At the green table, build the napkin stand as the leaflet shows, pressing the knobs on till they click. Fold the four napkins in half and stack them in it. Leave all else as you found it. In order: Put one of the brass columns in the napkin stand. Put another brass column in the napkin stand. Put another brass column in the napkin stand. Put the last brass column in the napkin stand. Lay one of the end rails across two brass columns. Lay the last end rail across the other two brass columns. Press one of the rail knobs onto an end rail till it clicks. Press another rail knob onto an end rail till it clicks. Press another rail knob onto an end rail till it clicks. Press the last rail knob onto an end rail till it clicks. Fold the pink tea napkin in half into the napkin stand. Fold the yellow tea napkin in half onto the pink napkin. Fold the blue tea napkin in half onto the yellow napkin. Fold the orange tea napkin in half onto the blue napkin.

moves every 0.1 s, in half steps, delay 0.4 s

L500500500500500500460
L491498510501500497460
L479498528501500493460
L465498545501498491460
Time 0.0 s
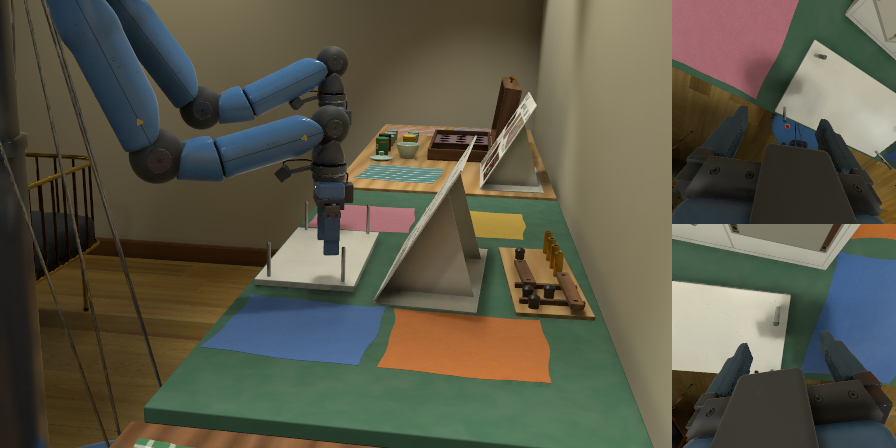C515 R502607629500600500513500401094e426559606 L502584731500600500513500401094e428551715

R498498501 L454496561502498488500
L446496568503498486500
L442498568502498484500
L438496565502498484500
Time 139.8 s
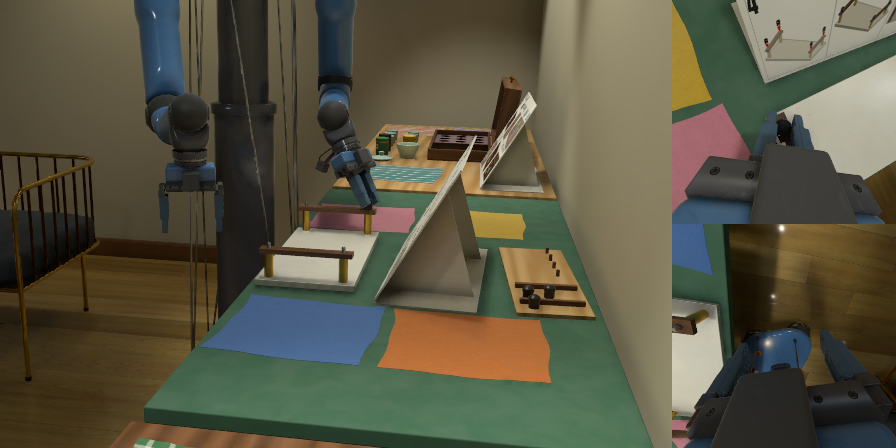C515 R434603642500600500401500483094e409556717 L527607718539583461429500430021e505546821

L501500502
L501502502
hold
L500504500
L500506500503500501500
L500508500
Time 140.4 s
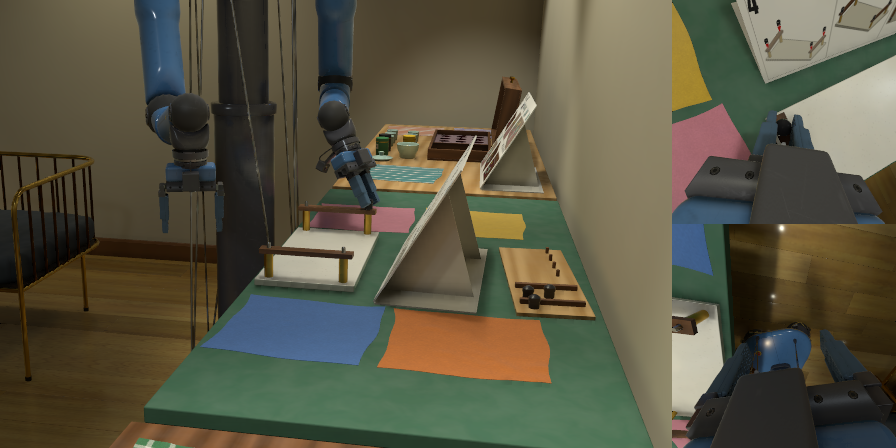C515 R434603642500600500401500483094e409556717 L527607719539583461429500430021e504546821

hold
L502510499
L502512499
hold
L502514499
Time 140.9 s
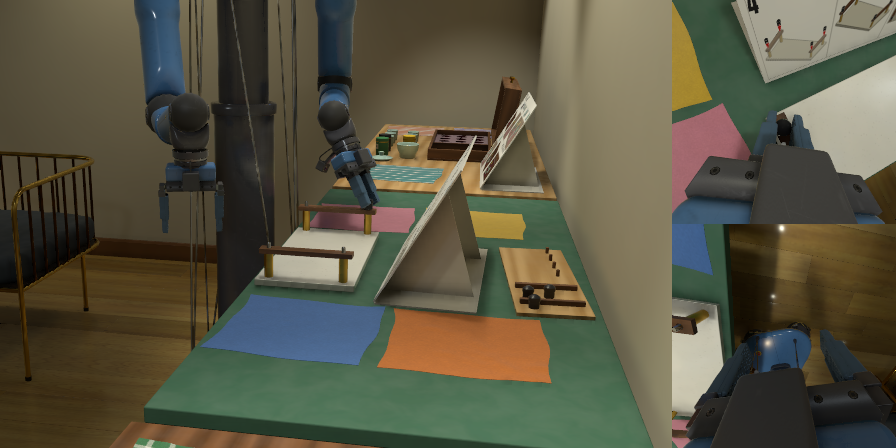C515 R434603643500600500401500483094e409556717 L527607719539583461429501430021e504546820

L502516499
L502518499
hold
L502520499
L504520498
hold
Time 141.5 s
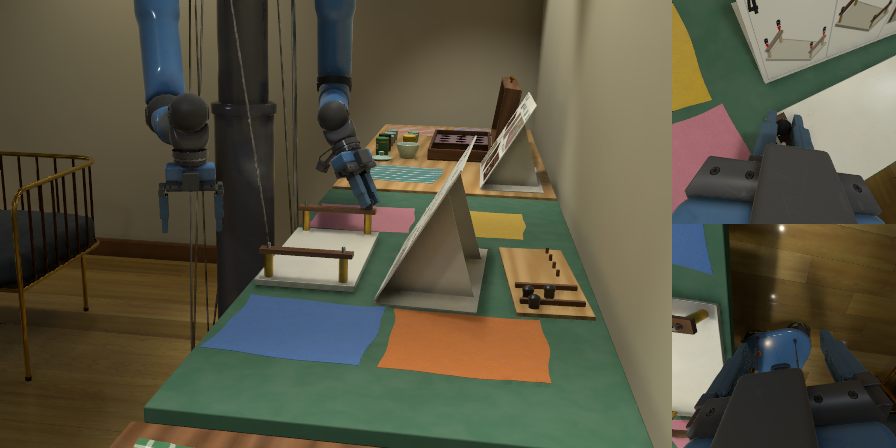C515 R434603643500600500401500483094e409556717 L527607719539583461429501430021e504546820

L504522498
hold
hold
L502518499
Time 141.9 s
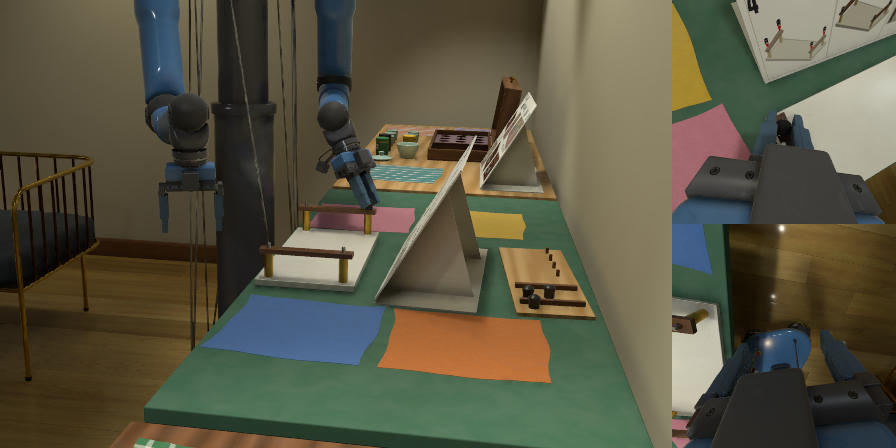C515 R434603643500600500401500483094e409556717 L527607719539583461429501430021e504546820

L502514499
L502508499
L500504500
L500500500
L500496500500500500500
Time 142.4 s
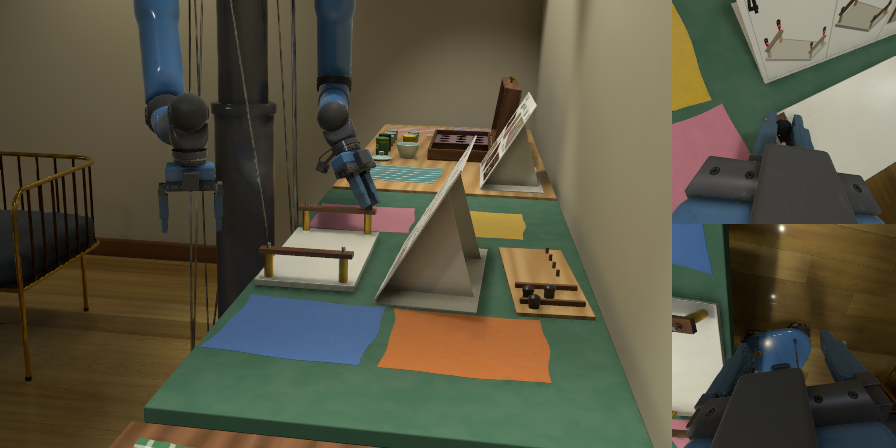C515 R434603643500600500401500483094e409556717 L527607719539583461429501430021e504546820

hold
hold
hold
hold
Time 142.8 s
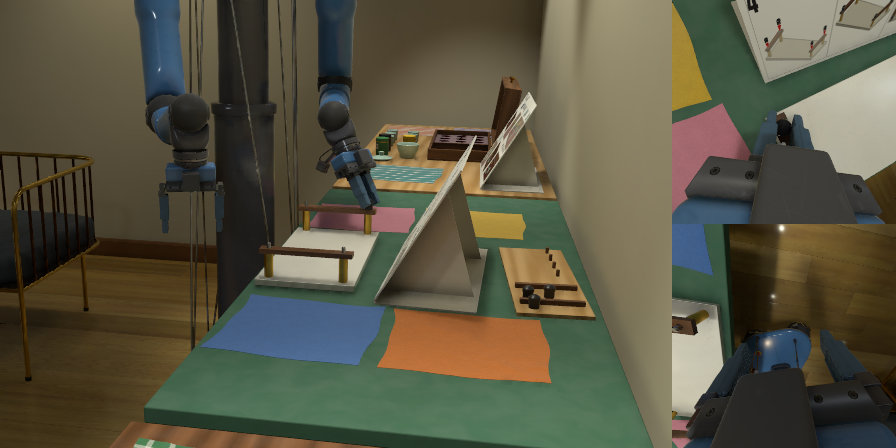C515 R434603642500600500401500483094e409556717 L527607719539584461429501430021e504546820

hold
L500500500
hold
hold
hold
L500500500500500500513
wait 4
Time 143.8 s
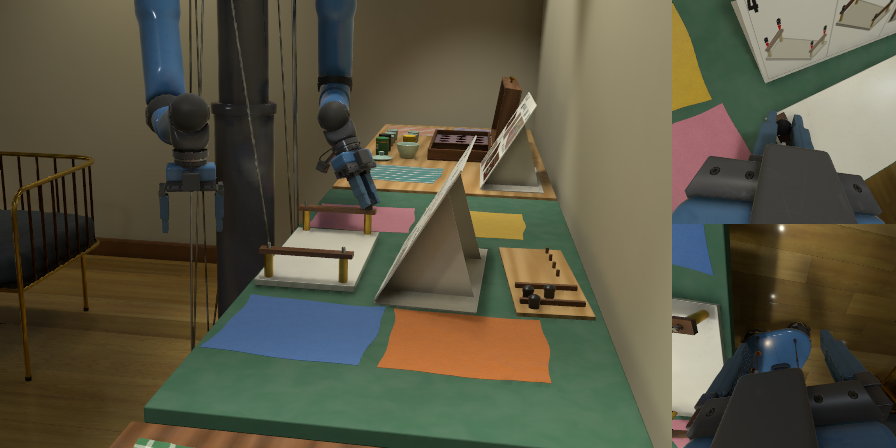C515 R434603642500600500401500483094e409556717 L527607719539584461429501430021e504546820

hold
L501498502
L501492502
L498482501
L498468501
L500466500
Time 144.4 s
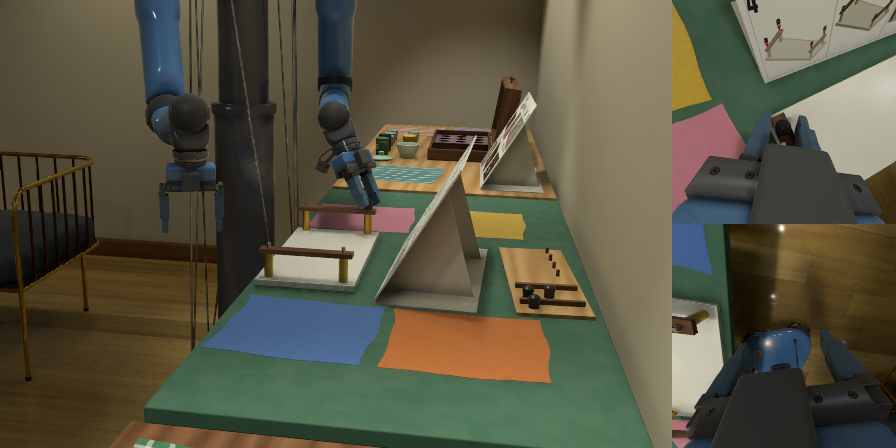C515 R434603642500600500401500483094e409556717 L527607719539584461429501430034e504546820

L500480500
hold
hold
hold
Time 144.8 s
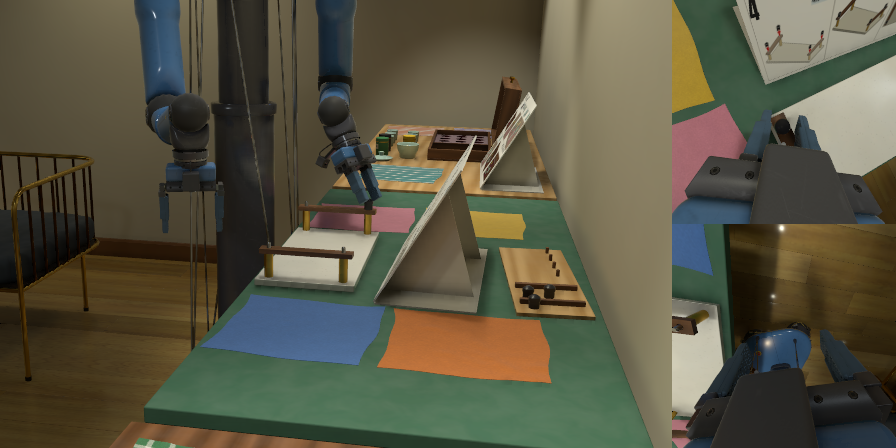C515 R434603642500600500401500483094e409556717 L526602719539584461429501430034e504545821

R500492500e500494500 L500494500e498494501
R500478500e500478500 L500478500e498478501
R500462500e500464500 L501462502e498464501
R500452500e500458500 L501452502e498458501
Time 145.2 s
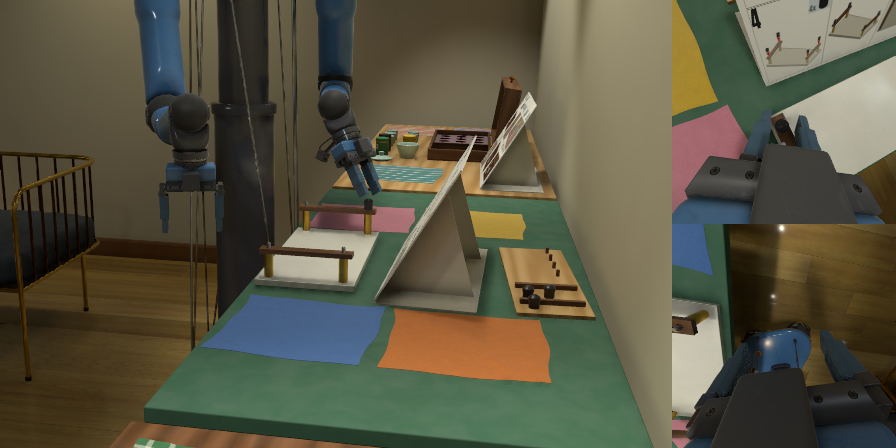C515 R434603642500600500401500483094e409556717 L526601719539584461429501430034e504545821

R501450502e500458500 L500450500e500460500
R500454500e500460500 L500454500e500460500
R500462500e500460500 L500462500e500462500
R500468500e500462500 L500468500e500462500
